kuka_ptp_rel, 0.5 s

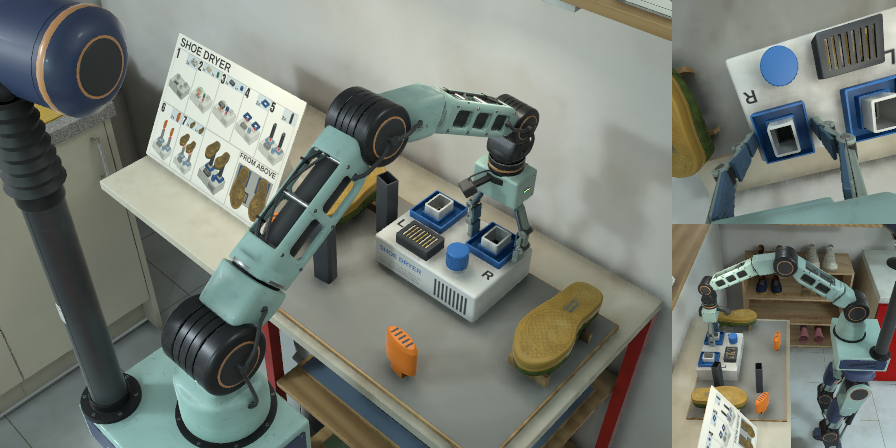R joints -1 51 -5 68 5 61 -5, 656 -26 107, 1 0 -100, 1 100 0, 91. Torso joints 452. Base. Camera -342 -641 1187, 51 54 -67, 71 -71 -3

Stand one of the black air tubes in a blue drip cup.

PTP_REL {A1 -1.38, A2 -2.95, A3 -0.22, A4 -0.51, A5 -0.20, A6 3.52, A7 1.87}
GRIP(88.2)
